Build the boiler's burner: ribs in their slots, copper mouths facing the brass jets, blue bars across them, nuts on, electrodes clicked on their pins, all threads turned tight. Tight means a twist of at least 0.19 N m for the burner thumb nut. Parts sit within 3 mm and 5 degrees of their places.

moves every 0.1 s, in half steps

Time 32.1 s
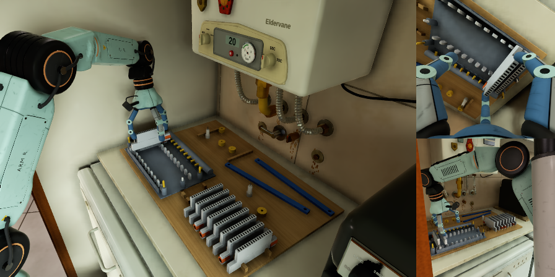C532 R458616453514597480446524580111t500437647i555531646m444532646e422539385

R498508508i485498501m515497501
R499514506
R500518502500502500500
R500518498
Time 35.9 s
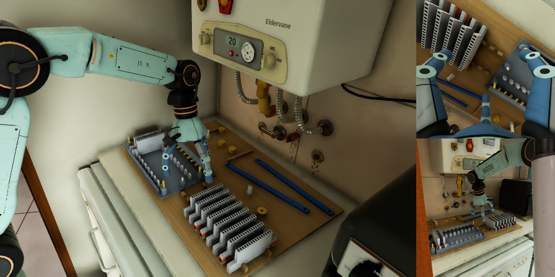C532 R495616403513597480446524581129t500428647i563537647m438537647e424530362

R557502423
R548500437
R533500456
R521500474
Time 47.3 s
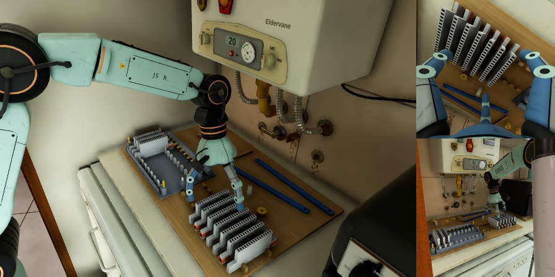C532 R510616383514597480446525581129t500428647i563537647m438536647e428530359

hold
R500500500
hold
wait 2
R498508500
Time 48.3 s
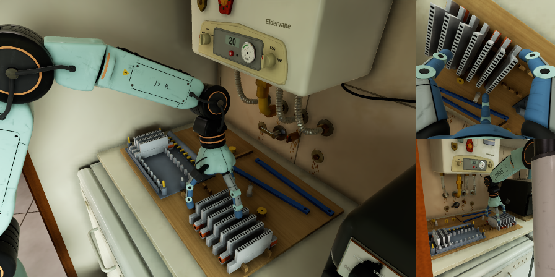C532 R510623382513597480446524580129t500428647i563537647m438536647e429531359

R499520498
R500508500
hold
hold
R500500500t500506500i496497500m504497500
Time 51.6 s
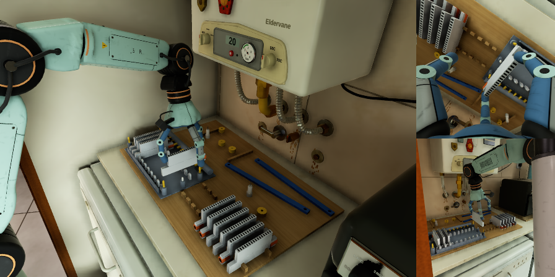C532 R488607412514597479446525581111t500438646i556531647m444531646e422529362

R437500586
R434500589i492499501m508499501
R434498589
R434502587i491499500
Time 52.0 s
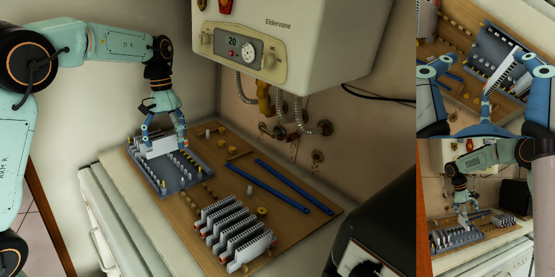C532 R473607431514597480446525581111t500438646i556531647m444531646e422531369

R443512577m509499501
R455522561
R470532540m510499501
R482536523i491499501
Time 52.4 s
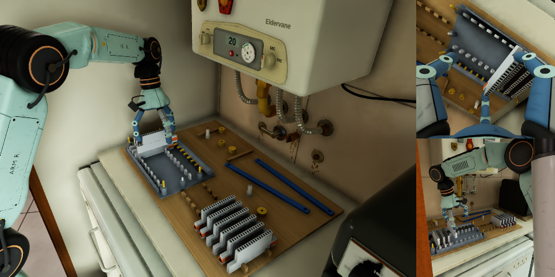C532 R465611443514597480446525581111t500438646i556531646m444532646e422535377

R494530509m510498501
R500520502i490499501m511498501
R500510498
hold
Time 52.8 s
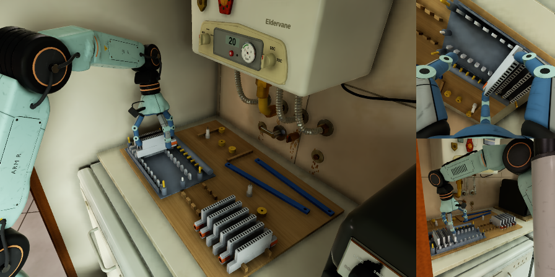C532 R464616444514597480446524581111t500438646i556532646m444532647e423536379

Ri489498501m511498501
hold
Ri488498501
Rm512498501
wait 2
R501504502i488498501
R501508504502500500500m513498500
R501514502i487498500
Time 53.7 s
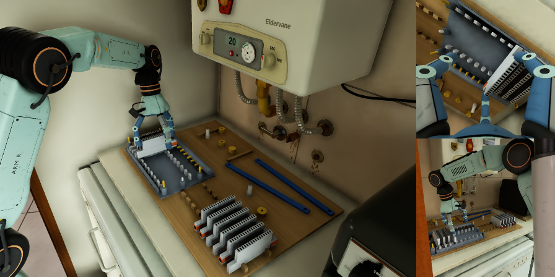C532 R464617444513597481446524581111t500438646i556532646m444532647e423536379

R500516500
R500516500i486498501
R498514500i486498501m513498501
R499512498m514498501
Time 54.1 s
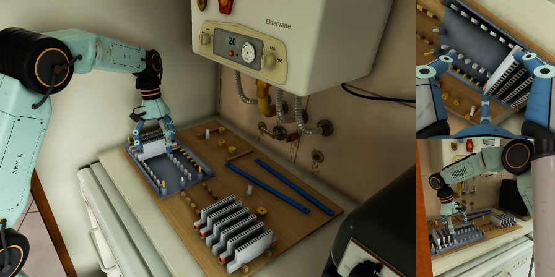C532 R464621444513597481446523581111t500438646i556532646m445532646e423536380

R499510498
R498510500
R500510500i485498501
R500506500m515498501
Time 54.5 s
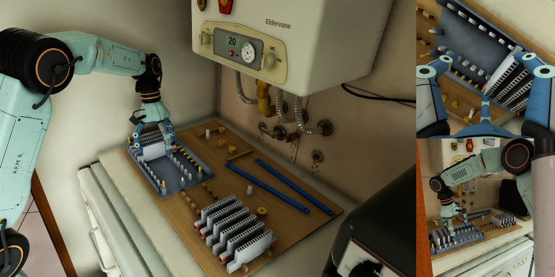C532 R464623444513597481446523581111t500438646i555532646m444532646e423536380

hold
hold
Rt500493500i491501502m510501502
Rt500490500i495503502m506503502
Ri496504502m504504502
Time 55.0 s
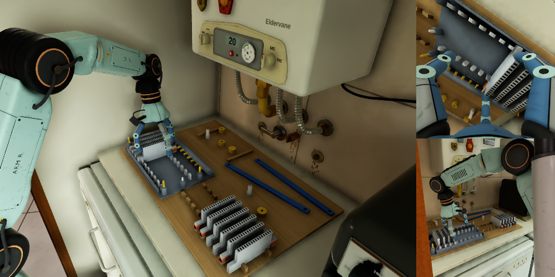C532 R464623444513597481446523581115t500434647i556533647m444533647e423536380

Ri497503502m503503502
Ri498502501m502502501
Ri499501501m501501501
Ri500501500m500501500
Ri501500500m499500500
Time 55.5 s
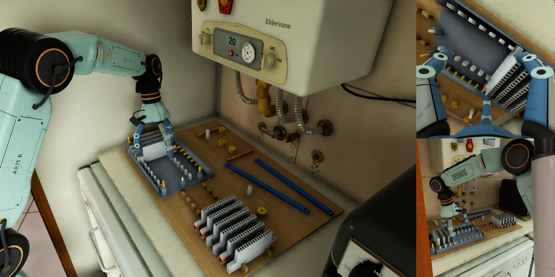C532 R464623444513597481446523581123t500428647i557537648m443537648e423536380

Ri502500499m498500499
R500492500i503499499m498499499
R500484498500502500500i504499499m496499499
R504474491500512500500
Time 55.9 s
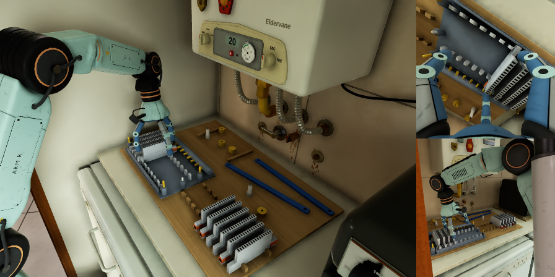C532 R464621443513597481447523582126t500428646i561536647m440536647e423536379

R509468480500524500500i503500499m497500499
R517472463500544500500
R523480448500562500500
R525490438500578500500
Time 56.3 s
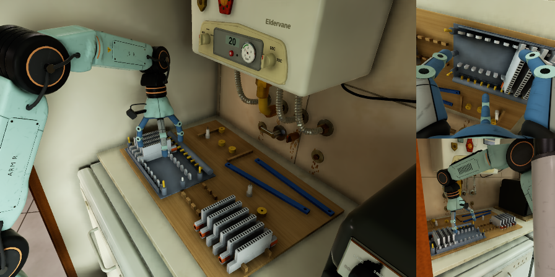C532 R468616434505597478481523595129t500427646i563536647m438536647e424534375

R528496433500590500500
R530500433498594500500
R531500439498590500500
R532500442498592500500
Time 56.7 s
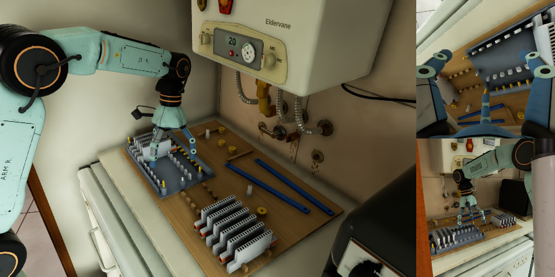C532 R474616421490597480547523585129t500427646i563536647m438536647e426533370

R533500446500590500500
R537502449500592500500
R539502450498592501500
R543500450498592501500
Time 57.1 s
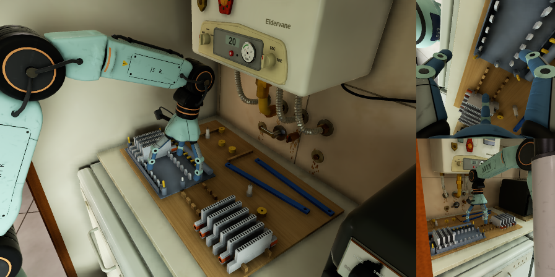C532 R481616409478597491591524535129t500427646i563536647m437536647e428532365

R546500453500590500500
R550500454500590498500
R552500453498592500500
R556502454498592500500
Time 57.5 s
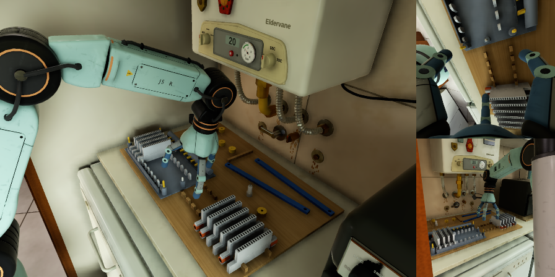C532 R492616400477597507592524469129t500427646i563536647m437536647e431532360

R558502454500588500500
R556500456500580500500
R548500460500568500500
R533500473500546498500
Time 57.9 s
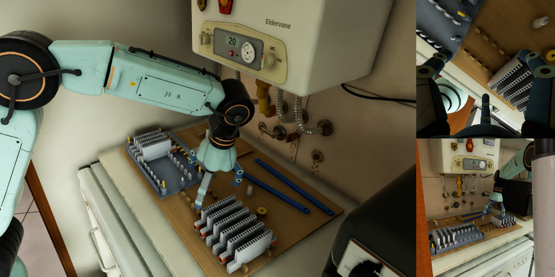C532 R504616391484597519561524425129t500427646i563536647m437536647e433532357

R520500484500528500500
R510500494498514500500
hold
hold
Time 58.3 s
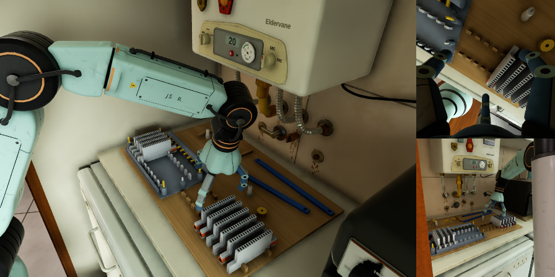C532 R506616390486597520554524419129t500427646i563536647m437536647e434532356

hold
R500500500
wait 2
R499508498
R499516498502500500500
R499528498
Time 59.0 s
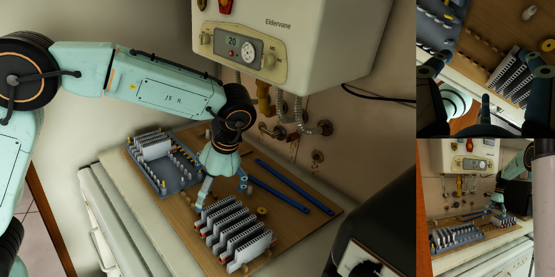C532 R506618389486597520554524420129t500427646i563536647m437536647e434532356

R499536498
R499532498
R499522498
R500510500
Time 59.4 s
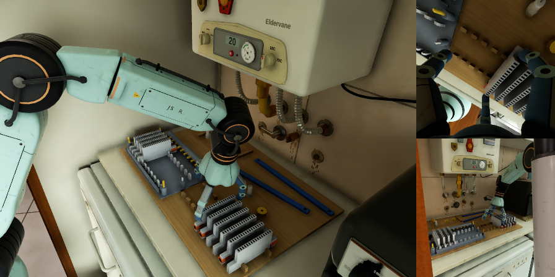C532 R505624389486597520554525420129t500427646i563536647m437536647e435533357

R500502500500500498500
hold
Rt500507500i496498500m504497500
hold
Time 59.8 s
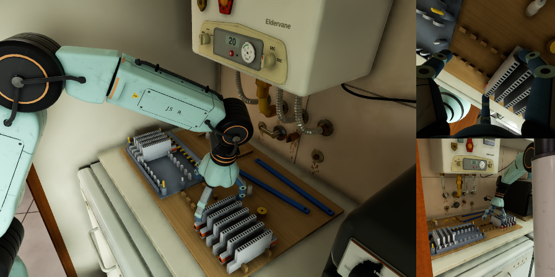C532 R505624389487597520554524420129t500428646i563536647m438536647e435533357

Rt500505500i496498500m504498500
Ri496498500m505498500
Ri496498500m504498500
Rt500501500i496498500m503498500
Rt500503500i500500501m500500501
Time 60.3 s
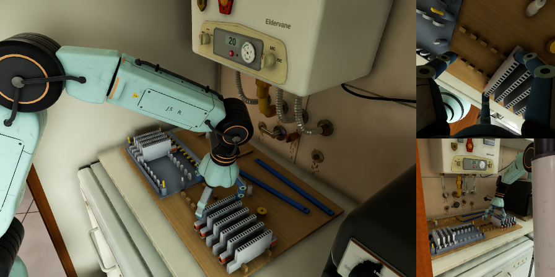C532 R505624389487597520554524420115t500434647i557533646m443532646e435533357

Rt500503501i494497501m507497501
Rt500516501i476486500m525487500
Rt500531498i457475493m543476492
Rt500538494i446472485m553472484
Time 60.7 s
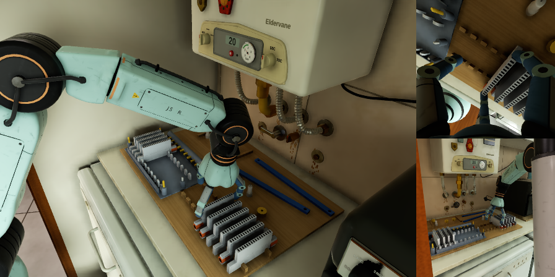C532 R505624389487597520554524420096t500452647i556525647m446525647e435533357

Rt500485499i500504499m498505499
Ri501509499m498509499
Ri500510499m498511499
Ri498507500m500508500
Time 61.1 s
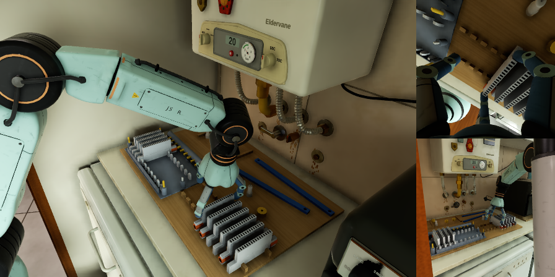C532 R505624389487597520554524420110t500439647i557530646m443530646e435533357

Ri497506500m502506500
Ri497504500m503504500
Ri496502500m504502500
R500498500
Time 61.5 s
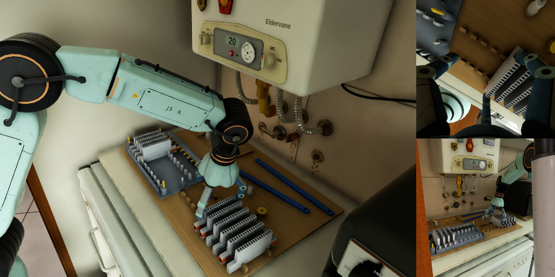C532 R505624389487597520554524420115t500437646i556535646m443536646e435533357

R500490500i496499501m505499501
R500478500i496498501m505498501
R502458500i495497501m505497501
R500440502500498500500i495497501m505496501
